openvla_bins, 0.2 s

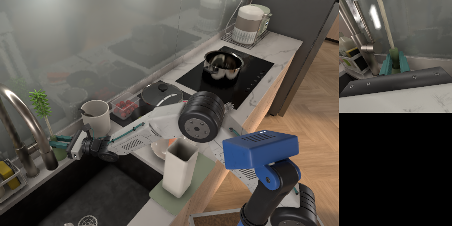R -450 109 921, -99 -14 3, 11 -65 76, 20. Camera 808, 8 -75 -65

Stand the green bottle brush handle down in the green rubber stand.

127 132 130 128 128 128 0
